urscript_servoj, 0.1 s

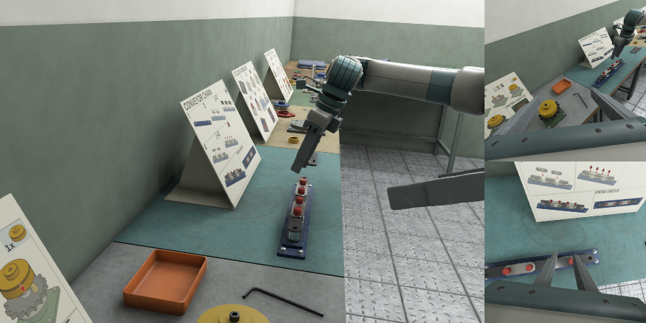R joints 89 37 -83 126 -105 100 102, 556 -163 113, 31 -9 -94, -27 -96 0, 40. L joints 75 127 -64 138 135 -33 139, 384 434 305, 77 -46 -44, -56 -82 -12, 128. Torso joints 659. Base. Camera 512 938 488, 17 -93 -32, -98 -19 6
servoj([1.5603, 0.6540, -1.4512, 2.1935, -1.8408, 1.7441, 1.7733]) # right
rq_move(176) # right
servoj([1.3086, 2.2136, -1.1224, 2.4124, 2.3579, -0.5725, 2.4301]) # left
rq_move(0) # left
set_torso([0.659])
set_base([0.000, 0.000, 0.0000])

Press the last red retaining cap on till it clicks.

servoj([1.6997, 0.6618, -1.4490, 2.2139, -1.6947, 1.7538, 1.7982]) # right
rq_move(171) # right
servoj([1.3084, 2.2138, -1.1200, 2.4120, 2.3585, -0.5737, 2.4312]) # left
set_base([0.000, 0.000, 0.0002])
